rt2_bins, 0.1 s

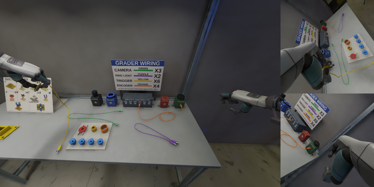R 628 -501 1102, 41 -1 -91, 81 46 36, 16, tips 24 32 133, 25 84 135, 8 54 92. L 591 552 1233, 23 22 -95, -37 92 12, 0, tips 24 -44 132, 27 -71 135, 9 -55 79. Base. Camera 187 4 1491, 82 3 -57, 4 -100 0

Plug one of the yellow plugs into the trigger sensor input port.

0 128 128 128 128 128 128 219 128 128 128 128 128 128 128 128 128 127 126 150 125 124 139 255 128 128 128 128 128 128 128 128 128 128 128 128
